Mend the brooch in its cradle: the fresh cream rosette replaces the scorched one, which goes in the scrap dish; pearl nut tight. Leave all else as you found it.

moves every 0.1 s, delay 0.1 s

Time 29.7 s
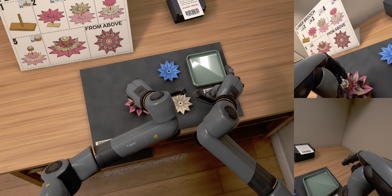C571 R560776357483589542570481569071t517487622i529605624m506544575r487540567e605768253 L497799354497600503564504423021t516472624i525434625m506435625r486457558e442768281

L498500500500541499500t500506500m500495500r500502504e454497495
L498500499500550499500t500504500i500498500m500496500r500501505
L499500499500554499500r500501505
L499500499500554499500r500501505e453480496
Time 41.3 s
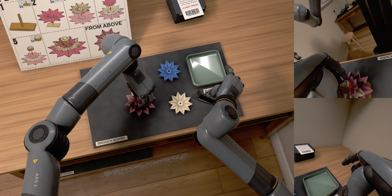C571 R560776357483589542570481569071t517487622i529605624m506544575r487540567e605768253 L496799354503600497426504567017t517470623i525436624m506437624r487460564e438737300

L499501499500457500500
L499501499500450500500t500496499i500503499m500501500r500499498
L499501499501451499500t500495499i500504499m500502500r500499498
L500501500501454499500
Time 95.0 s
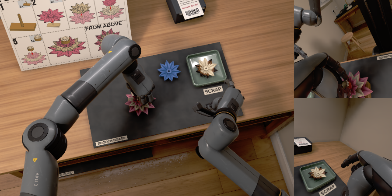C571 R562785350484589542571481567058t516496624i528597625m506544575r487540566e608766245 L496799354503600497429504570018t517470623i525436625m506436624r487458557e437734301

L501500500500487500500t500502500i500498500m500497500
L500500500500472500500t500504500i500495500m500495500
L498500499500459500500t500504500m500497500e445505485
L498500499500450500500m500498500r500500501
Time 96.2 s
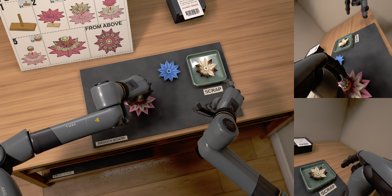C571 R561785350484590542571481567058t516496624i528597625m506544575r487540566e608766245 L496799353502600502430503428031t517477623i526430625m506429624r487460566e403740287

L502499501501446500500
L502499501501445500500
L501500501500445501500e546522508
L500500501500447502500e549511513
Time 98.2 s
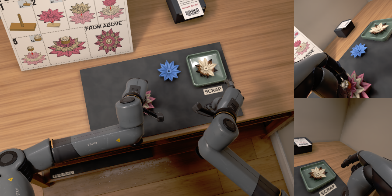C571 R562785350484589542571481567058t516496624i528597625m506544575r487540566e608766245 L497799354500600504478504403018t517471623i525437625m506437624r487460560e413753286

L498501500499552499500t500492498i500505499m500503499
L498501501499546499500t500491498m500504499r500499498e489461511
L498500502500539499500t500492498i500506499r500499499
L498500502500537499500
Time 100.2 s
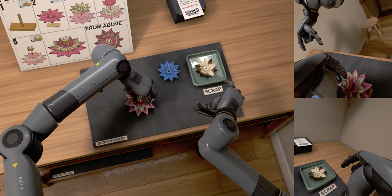C571 R562785350484590542571481568058t516496624i528597625m506544575r487540566e608766245 L496799354503600499403503525029t517475623i526430625m506431624r487459560e422736297

L501499498500459499500r500500504e466491485
L502500499500462499500r500500503
L502501498500463499500e483511485
L501500498500462499500
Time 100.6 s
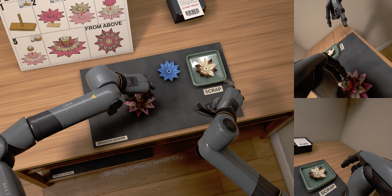C571 R562785350484590542571481567058t516496624i528597625m506544575r487540566e608766245 L496799354503600501407503463031t517476623i526429625m506430624r487460566e406734291

L500500498501459500500
L501500499501454500500
L502500500501449500500
L502499501501447500500
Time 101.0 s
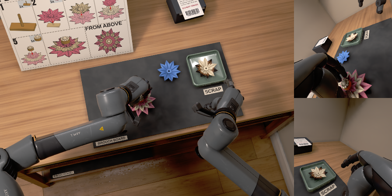C571 R562785350484590542571481567058t516496624i528597625m506544575r487540566e608766245 L496800353502600503449503414031t517476623i526429625m506430624r487460566e404746285

L502499501501446500500
L501499501500445501500e547519510
L501499501500447502500e550509514
L501499501501453502500
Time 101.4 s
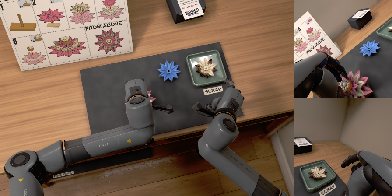C571 R562785350484590542571481567058t516496624i528597625m506544575r487540566e608766245 L496799354500600503529503404031t517476623i526429625m506430624r487460566e420758285

L501500500501464501500t500497501i500505500m500503501
L500500499500481501500t500496501i499506500m500504501
L499501499500494501500t500496500i499506500m500505500
Li500502500m500502500
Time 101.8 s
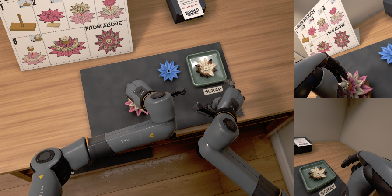C571 R562785350484589542571481567058t516496624i528597625m506544575r487540566e608766245 L497799354497600503566504425024t517474624i525434625m506433625r487460566e436761288

Lt500495499i500503499m500503499
Lt501491498i500504498m500504498r500500498
Lr500500497
L500500500500505500500i500504499
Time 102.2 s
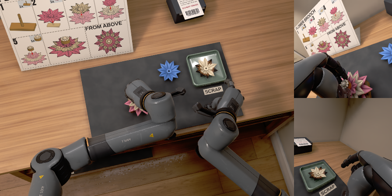C571 R562785350484590542571481567058t516496624i528597625m506544575r487540566e608766245 L496799354497600504566505425019t517471623i525436624m506436624r487460565e436761288

L500500500500519500500t500494499m500502500r500500497e478494501
L499501500500534500500t500495499r500500497
L499501500500545500500t500494498
L499501499500552500500t501492498i500504499m500503499r500500497e449483491
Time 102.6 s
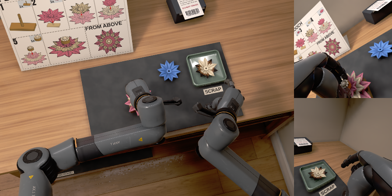C571 R562785350484589542571481567058t516496624i528597625m506544575r487540566e608767245 L497799354498600504535505406018t517471623i525436624m506436624r487460561e428759288

L499501499499555499500t501491498i500505499
L499501499499555499500r500499497
L499501499500553499500e469469499
L498501500500551499500m500503499
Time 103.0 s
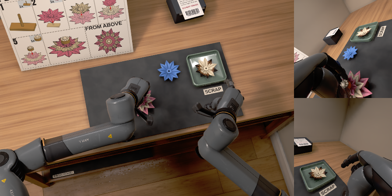C571 R562785350484589542571481567058t516496624i528597625m506544575r487540566e608766245 L497800353500600504455503411017t517470623i525436624m506437624r487459558e408750285

L498501501499544499500r500499499
L498501502499538499500
L498500502500536499500
L499500502500536499500
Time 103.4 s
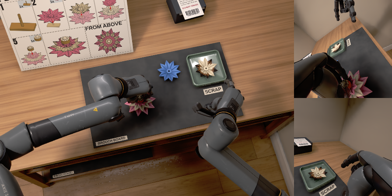C571 R562785350484589542571481567058t516496624i528597625m506544575r487540566e608766245 L496800354503600502410503457017t517470623i525436624m506437624r487458557e404734289

L500501501499537500500e522509510
L500501501499540500500e530518510
L500501501499546500500
L501501500499550500500
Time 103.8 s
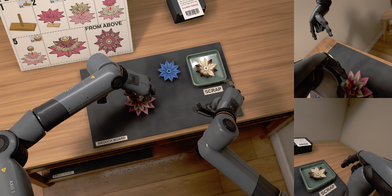C571 R562785350484589542571481567058t516496624i528597625m506544575r487540566e608766245 L496799354503600500401503515017t517470623i525436625m506437624r487458557e413736294

L501501500499546500500
L501500499499536500500t501495499i500504499m500502499r500499500
L500500499500519500500t500499500i500501500m500501500r500499500
L500499500t500501500i500499500m500499500r500501500
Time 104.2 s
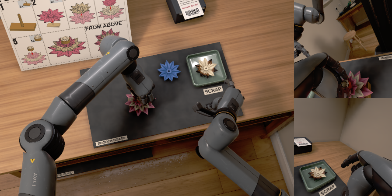C571 R562785350484590542571481567058t516496624i528597625m506544575r487540566e608766245 L496799354503600497427504569017t517470623i525436624m506437624r486458557e435735301

Lt500501500i500498500m500498500r500501500
L500499499500496500500t500502500i500498500m500497500
L500500499500481500500t500502500i500497500m500497500
L500500500500466500500t500505500i500496500m500495500r500500502e453504490
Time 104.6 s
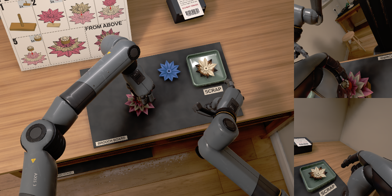C571 R562785350484589542571481567058t516496624i528597625m506544575r487540566e608766245 L496799354503600498424504565022t517472624i525434625m506434624r487458557e436735301

L498500500500455500500i500496500r500501505
L498500499500450500500r500501505
L500500498500454499500r500501506
L501500498500458499500t500501500r500500505
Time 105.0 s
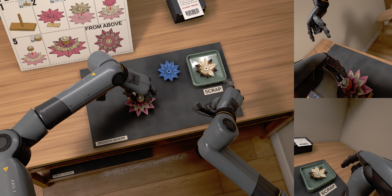C571 R561785350484590542571481568058t516496624i528597625m506544575r487540566e608767245 L496799354503600500400503503030t517476623i526430625m506430624r487459562e415736295

L501500498500461499500m500499501r500500504e477500486
L501500498500462499500e484514484
L501500498500461499500
L501500499500458500500
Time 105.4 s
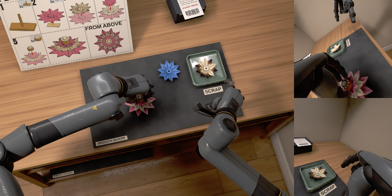C571 R562785350484590542571481567058t516496624i528597625m506544575r487540566e608766245 L496799354502600501416503446031t517477623i526429625m506429625r487460566e404738288

L502500500501453500500
L502500501501448500500
L502500501501446500500
L501500501501445501500
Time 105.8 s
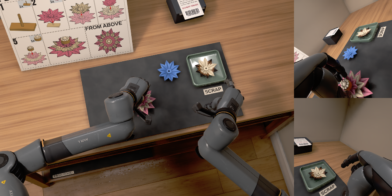C571 R562785350484590542571481567058t516496624i528597625m506544575r487540566e608766245 L496799354501600503473503404031t517477623i526429625m506429625r487460566e408751284

L501500500500445501500e549515512
L501499500500449502500
L501499501501456502500e547505509
L501500500501469502500t500495500i500505500m500506500
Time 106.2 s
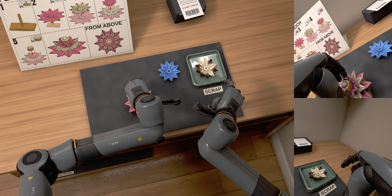C571 R562785350484590542571481567058t516496624i528597625m506544575r487540566e608766245 L497799354499600503550503413031t517477623i526429625m506429625r487460566e427760287

L500500500500486501500
L499501500i500505500m500506500
L499501500500499500500t500496500i500504500m500504499
Lt500498500i500501500m500502499
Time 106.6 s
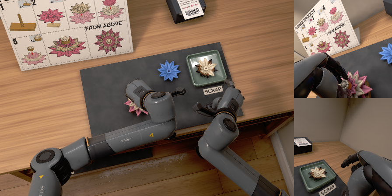C571 R562785350484590542571481567058t516496624i528597625m506544575r487540566e608766245 L496799354497600503566504425022t517473624i525434625m506435625r487460566e436761288

Lt500495498i500502499m500503498r500500498
Lt501491497i500504498m500504498r500500497
L500500500500509501500
L499500499500524500500t501492498i500505499m500504499r500500497
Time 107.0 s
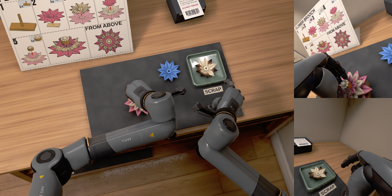C571 R562785350484589542571481567058t516496624i528597625m506544575r487540566e608766245 L497799354497600503565504424018t517471623i525436624m506437624r487460564e437761288

L499500499500538500500r500500497e457491497
L499501499500548500500
L499501499500553499500r500500497
L499501499499554499500e454477491
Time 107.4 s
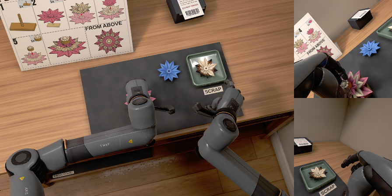C571 R562785350484589542571481567058t516496624i528597625m506544575r487540566e608767245 L497799354499600504509504400017t517470623i525437624m506438624r487460561e421757287

L499502500499554499500
L498502500500553499500t500492498r500499498
L498501500500549499500t500494499i500503499
L498502501499542499500
